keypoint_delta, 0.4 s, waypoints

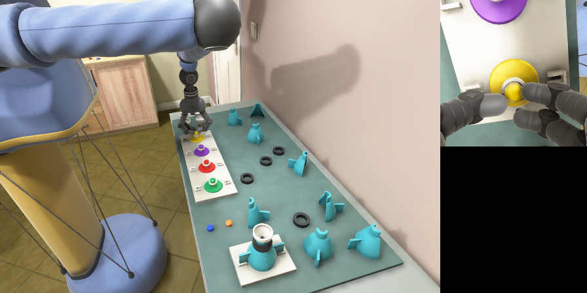R -146 609 991, 0 100 0, -100 0 -3, 9, tips 0 -18 159, 15 17 161, -15 11 158. Base. Camera 668, -3 58 82, 100 6 0

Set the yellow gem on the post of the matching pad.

R500502499504500501495500501t500498500i500501500m500502500 B500500500
